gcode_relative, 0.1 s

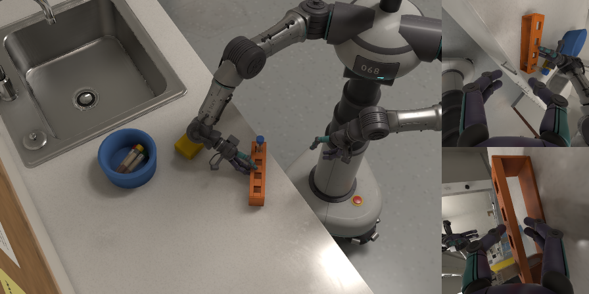R 398 -258 44, 27 88 -38, -11 -37 -92, 22, tips 0 -17 96, 8 16 97, -8 16 97. L 360 -96 141, 11 -60 -79, 7 -79 61, 32, tips 0 22 96, 8 -21 97, -8 -21 97. Camera 1126 -137 1387, -49 -14 -86, -25 97 -1

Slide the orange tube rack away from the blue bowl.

T1 G91 G1 X0.0 Y0.0 Z0.0 A0.0 B0.0 C0.0 S13.5
T1 M100 (thumb) 0.0 1.3 0.0
T1 M100 (index) 0.0 -1.5 0.0
T1 M100 (middle) 0.0 -1.5 0.0
T2 G91 G1 X0.0 Y0.0 Z0.0 A0.0 B0.0 C0.0 S32.6
